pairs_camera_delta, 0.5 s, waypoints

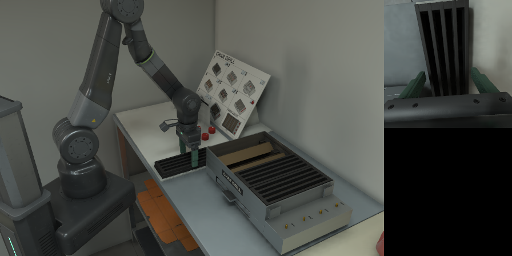R -12 105 1257, 2 87 49, -44 -43 79, 90. Base. Camera 1603, -2 -87 -48

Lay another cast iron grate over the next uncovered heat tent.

position x=-1 y=+0 z=+0 rotation rx=-0.4 ry=+0.1 rz=-0.2 grip=-20 | base forward=+0 left=+0 turn_left=+0.0
